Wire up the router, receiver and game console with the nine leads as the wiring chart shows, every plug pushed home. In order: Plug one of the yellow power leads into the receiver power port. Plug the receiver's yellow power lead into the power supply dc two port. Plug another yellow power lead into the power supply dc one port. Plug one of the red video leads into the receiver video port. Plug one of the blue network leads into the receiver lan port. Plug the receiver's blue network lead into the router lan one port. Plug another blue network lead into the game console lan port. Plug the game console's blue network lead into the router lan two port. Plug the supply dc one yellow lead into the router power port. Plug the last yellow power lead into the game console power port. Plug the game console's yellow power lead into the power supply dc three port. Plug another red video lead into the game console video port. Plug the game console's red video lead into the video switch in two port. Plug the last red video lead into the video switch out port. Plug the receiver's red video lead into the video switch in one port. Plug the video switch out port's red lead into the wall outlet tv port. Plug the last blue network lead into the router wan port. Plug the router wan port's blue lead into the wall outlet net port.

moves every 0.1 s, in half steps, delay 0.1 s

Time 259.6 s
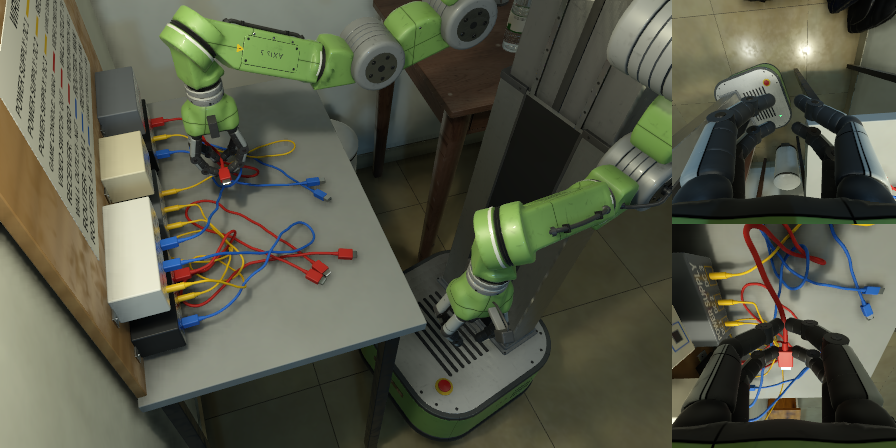C551 R448676432499600499599501514000t519493646i518509647m482515646r482487646e519638456 L555698353499600500402500480020t518518647i518482647m482482647r482518647e619648394

R466516619501592502500
R451498614503594501500
R440486612503594501500
R434476606501592502500
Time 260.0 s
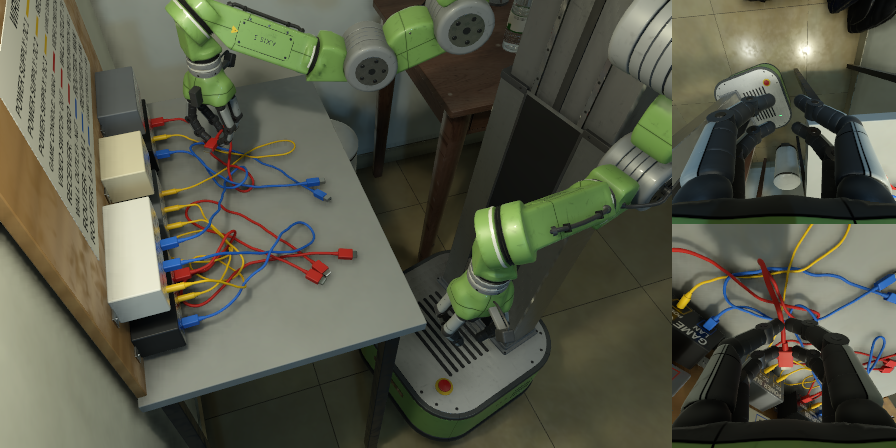C551 R441679454498600499589501455000t519493646i518509647m482515646r482487646e515641460 L555698353499600500402499480020t518518647i518482647m482482647r482518647e619648394

R429470602501588502500
R429470595501574502500
R430474583502556503500
R437486554502532503500
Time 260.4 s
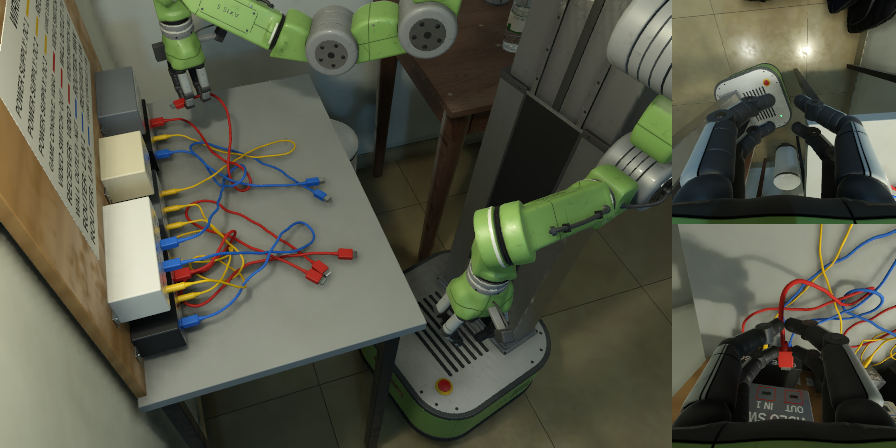C551 R423673479498600501540501408000t518493646i518509647m482515646r482487646e495636470 L555698353499600500402500480020t518518647i518482647m482482647r482518647e619648394

R448498527503512501500
R463504505
R477504494
hold
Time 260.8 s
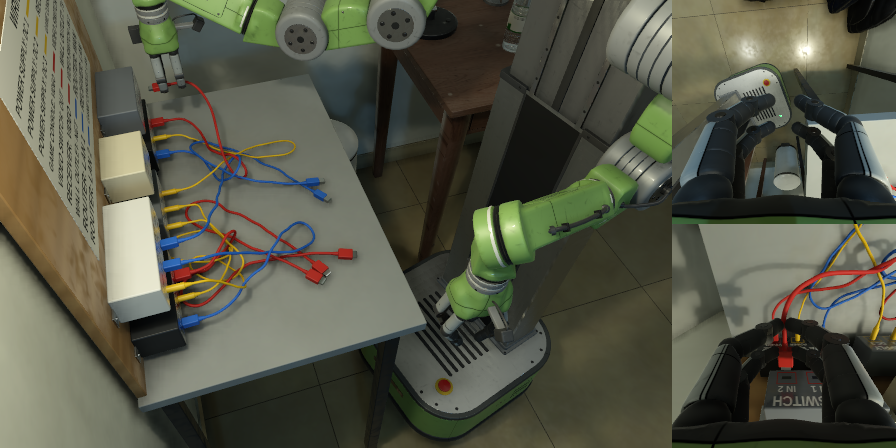C551 R413674485499600502530502405000t519493646i518509647m482515646r482487646e487633472 L555698353500600500402500480020t518518647i518482647m482482647r482518647e619648394

hold
R503498498
hold
hold
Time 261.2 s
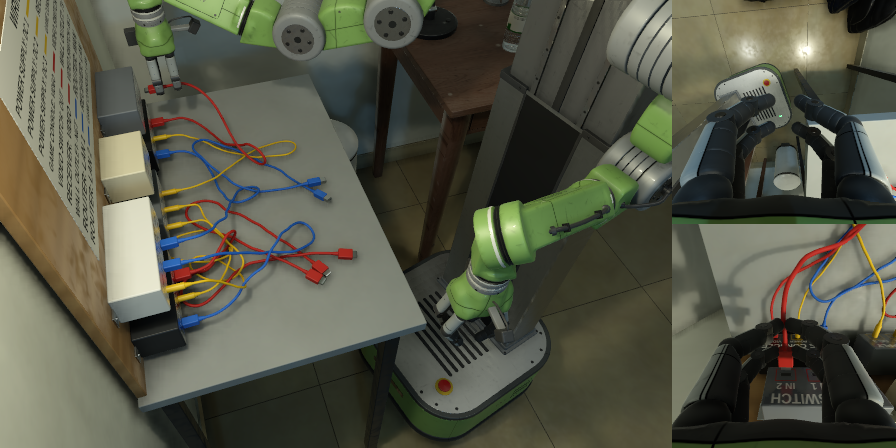C551 R412674484498600502530503405000t519493646i518509647m482515646r482487646e487633472 L555698353500600500402500480020t518518647i518482647m482482647r482518647e619648394

R502498499
hold
R503496498
hold
hold
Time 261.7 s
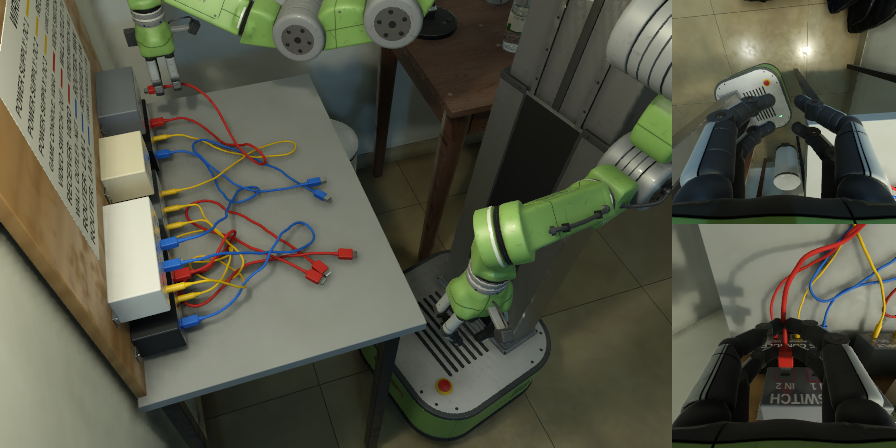C551 R412674484498600502531503405000t519493646i518509647m482515646r482487646e487633471 L555698353500600500402500480020t518518647i518482647m482482647r482518647e619648394

hold
R500498500501502502500
R497498499
R493498497499504503500
R491498497
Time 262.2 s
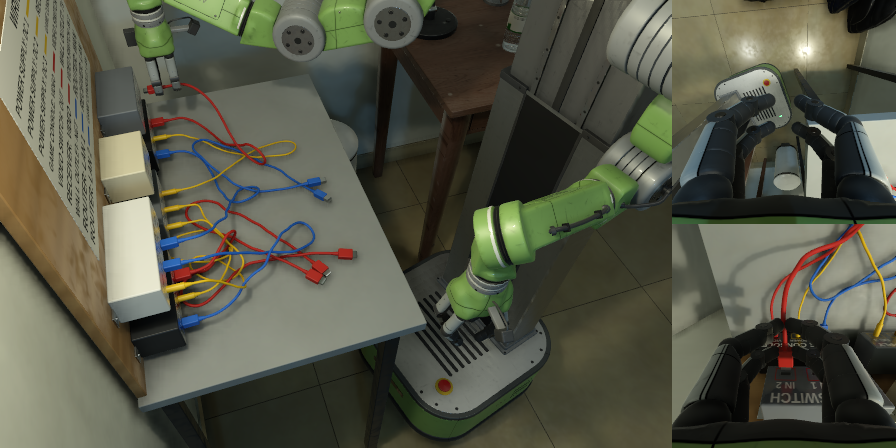C551 R412674484498600503530503405000t519493646i518509647m482515646r482487646e486633471 L555698353500600500402500480020t518518647i518482647m482482647r482518647e619648394

R489496495501502502500
R489496495
R493496497
R495496496
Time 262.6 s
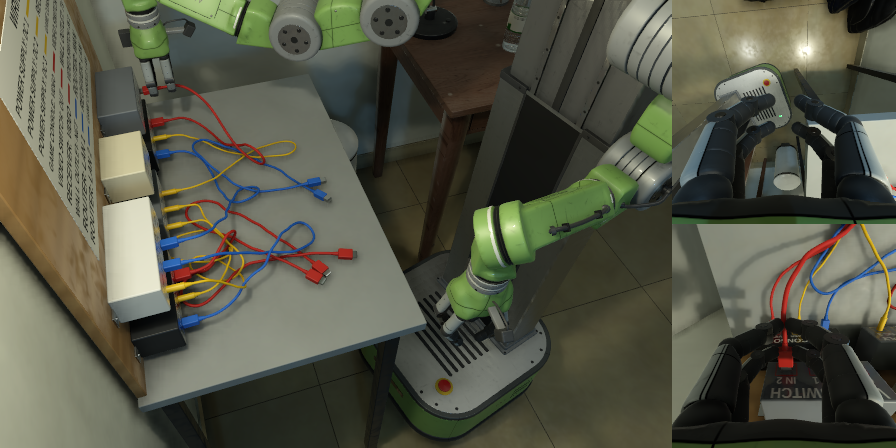C551 R409674483497600503528504404000t519493646i518509647m482516646r482487646e484632471 L555698353500600500402500480020t518518647i518482647m482482647r482518647e619648394

hold
hold
hold
R493498497
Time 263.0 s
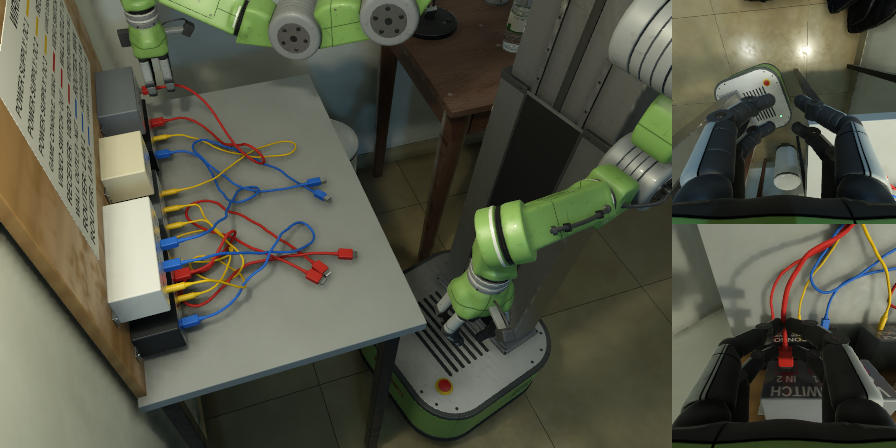C551 R409674483497600503528504404000t519493646i518509647m482515646r482487646e484632471 L555698353499600500402499480020t518518647i518482647m482482647r482518647e619648393

R491496497
R485496496
R481496493
R480496492
